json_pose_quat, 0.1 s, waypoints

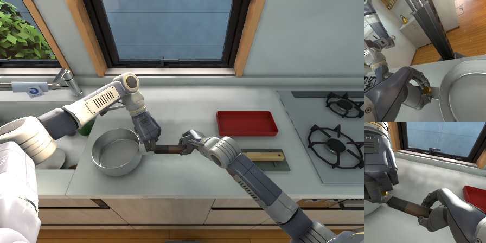R 479 -1 63, 1 50 -87, 100 0 1, 22, tips 15 29 125, 23 66 125, 6 66 125, -10 43 56, -22 42 51. L 479 133 89, 0 1 -100, 82 58 1, 16, tips 15 -32 124, 24 -62 125, 6 -63 125, -10 -40 60, -21 -39 54. Base. Camera 112 0 671, 64 0 -77, 0 -100 0
{"right": {"position": [0.479, -0.001, 0.063], "rotation": [0.181, -0.684, -0.682, -0.186], "gripper": 0.022, "thumb": [0.015, 0.029, 0.125], "index": [0.023, 0.066, 0.125], "middle": [0.006, 0.066, 0.125], "ring": [-0.010, 0.043, 0.056], "little": [-0.022, 0.042, 0.051]}, "left": {"position": [0.479, 0.133, 0.089], "rotation": [0.001, 0.459, 0.889, 0.003], "gripper": 0.016, "thumb": [0.015, -0.032, 0.124], "index": [0.024, -0.062, 0.125], "middle": [0.006, -0.063, 0.125], "ring": [-0.010, -0.040, 0.060], "little": [-0.021, -0.039, 0.054]}, "base": [0.000, 0.000, 0.000]}

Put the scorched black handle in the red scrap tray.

{"right": {"rotation": [0.183, -0.685, -0.681, -0.183], "gripper": 0.007, "thumb": [0.019, 0.058, 0.114], "index": [0.022, 0.051, 0.120], "middle": [0.005, 0.051, 0.118], "little": [-0.021, 0.042, 0.051]}, "left": {"position": [0.478, 0.134, 0.089], "rotation": [0.003, 0.217, 0.976, 0.005], "gripper": 0.001, "thumb": [0.017, -0.051, 0.117], "index": [0.023, -0.055, 0.123], "middle": [0.006, -0.053, 0.122], "ring": [-0.010, -0.041, 0.057], "little": [-0.021, -0.040, 0.052]}}
